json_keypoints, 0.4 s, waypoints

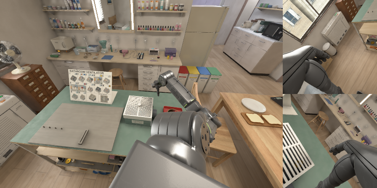R 276 -670 239, 1 0 -100, 65 -76 0, 81, tips 13 -10 103, 20 88 105, 6 90 105, -8 33 56, -18 33 50. L 383 415 421, 0 0 -100, -100 0 0, 81, tips 13 10 103, 18 -89 104, 3 -90 105, -11 -90 102, -24 -88 86. Base. Head -62 42. Camera 90 -74 757, 34 -66 -67, -89 -46 0
{"right": {"points": [275.6, -670.2, 358.8, 243.5, -631.9, 238.7, 309.3, -707.9, 239.0], "thumb": [12.7, -10.1, 103.3], "index": [19.8, 87.8, 104.8], "middle": [5.6, 89.7, 105.1], "ring": [-8.4, 33.4, 55.7], "little": [-17.7, 32.8, 50.1]}, "left": {"points": [383.5, 414.7, 540.7, 333.0, 414.6, 420.8, 433.6, 414.5, 420.6], "thumb": [12.6, 10.4, 103.3], "index": [17.7, -89.0, 104.2], "middle": [3.3, -89.5, 105.2], "ring": [-10.6, -90.1, 102.1], "little": [-23.7, -87.9, 85.7]}, "base": [0.0, 0.0, 0.000], "head": [-1.089, 0.732]}

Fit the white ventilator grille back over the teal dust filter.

{"right": {"points": [236.5, -714.4, 380.7, 212.7, -670.2, 260.7, 260.6, -758.6, 260.7], "thumb": [12.7, -9.5, 103.6], "index": [19.8, 89.1, 104.7], "middle": [5.6, 89.9, 105.1], "ring": [-8.4, 33.4, 55.5], "little": [-17.5, 32.7, 50.1]}, "left": {"points": [383.2, 414.4, 541.0, 332.8, 414.4, 421.0, 433.4, 414.2, 421.0]}, "head": [-1.087, 0.732]}
